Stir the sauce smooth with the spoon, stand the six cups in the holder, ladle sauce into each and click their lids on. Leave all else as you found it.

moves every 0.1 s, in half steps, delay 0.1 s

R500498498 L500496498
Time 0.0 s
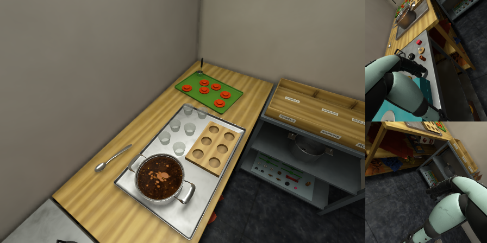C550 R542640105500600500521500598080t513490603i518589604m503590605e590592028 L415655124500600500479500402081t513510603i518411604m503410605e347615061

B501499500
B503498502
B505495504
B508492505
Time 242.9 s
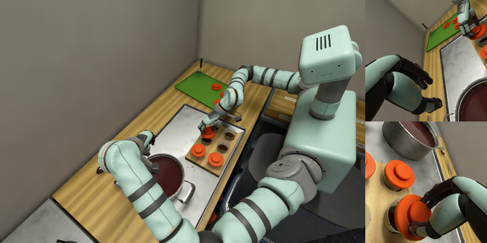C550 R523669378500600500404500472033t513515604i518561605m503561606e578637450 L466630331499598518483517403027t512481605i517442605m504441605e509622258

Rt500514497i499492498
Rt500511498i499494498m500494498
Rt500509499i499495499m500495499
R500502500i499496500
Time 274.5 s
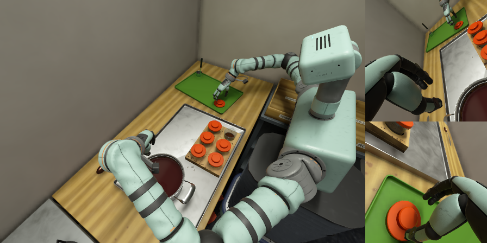C550 R551681453500600500411500454056t512505605i517573605m503573606e643635475 L466630331499598518483517403027t512481605i517442605m504441605e509622258

hold
hold
hold
hold
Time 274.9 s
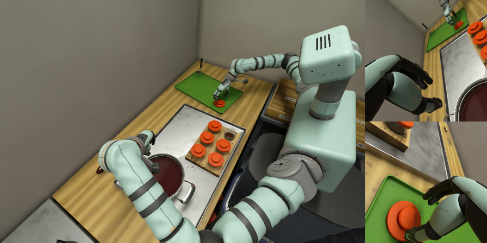C550 R551681453500600501411500454056t512505605i517573605m503573606e643635475 L466630331499598518483517403027t512481605i517442605m504441605e509622258

R500506498
R500516498
R502528500
R502534500i500498500m500497500
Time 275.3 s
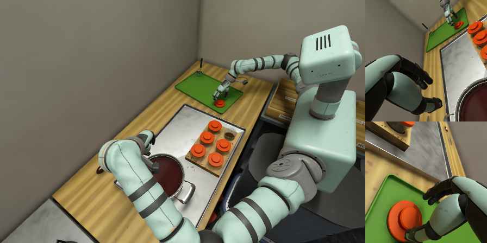C550 R551684453500600501411500454056t512505605i517573605m503573606e643637475 L466630331499598518483517403027t512481605i517442605m504441605e509622258

R502530500t500506500i500492500m500491500
R502520500t500510500i500488500m500488500
R502508498500500500500t500510500m500495500
R502500498t500509500m500495500
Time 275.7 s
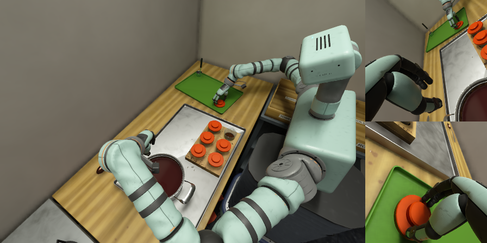C550 R551690453500600500411500453040t512511605i517564606m503564606e643640474 L466630331499598518483517403027t512481605i517442605m504441605e509622258

Rt501501499m500497499
Rt501508499i500493499m500494499
R502496500t501516496i500488497m500494498
R502486500t501519496i500487497m501494498
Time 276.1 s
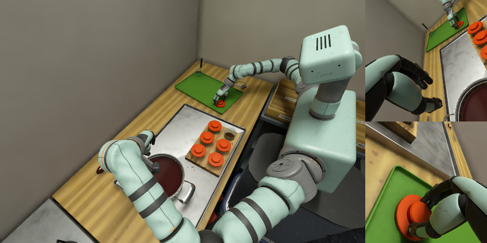C550 R551690453500600500411500454035t513514605i518562605m503561605e643640474 L466630331499598518483517403027t512481605i517442605m504441605e509622258

R500470498t501521495i500485496m501492498
R499446494500498500500
R498426486498496500500t502520495
R495426459498490500500t502519496
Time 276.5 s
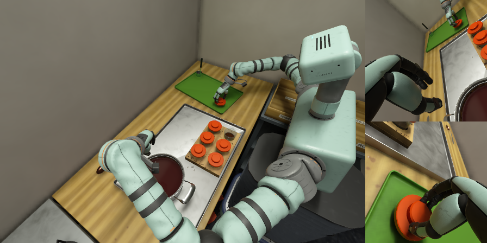C550 R550682452500600500412500453033t512515604i519561605m504560605e642635475 L466630331499598518483517403027t512481605i517442605m504441605e509622258

R491438430500482500500t502518496i499487497m500493498
R497458410500476500500t502516497i499488498m500494499
R502478401500472500500t502515497i499489498m500495499
R509488396498468500500t502513498i499490498
